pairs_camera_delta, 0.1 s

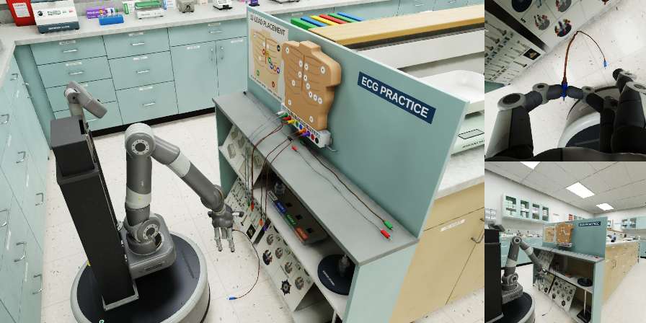R -58 326 1700, 23 64 73, -18 76 -62, 4, tips 0 -16 158, 30 94 176, 0 11 160, -30 94 176. Base. Camera 1580, -2 -83 -56

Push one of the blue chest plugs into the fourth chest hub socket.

position x=+0 y=-17 z=-11 grip=-4 thumb thumb_x=+0 thumb_y=+5 thumb_z=-2 index index_x=+0 index_y=-1 index_z=+0 middle middle_x=+0 middle_y=-7 middle_z=-4 ring ring_x=+0 ring_y=+1 ring_z=+0 | base forward=+0 left=+0 turn_left=+0.0
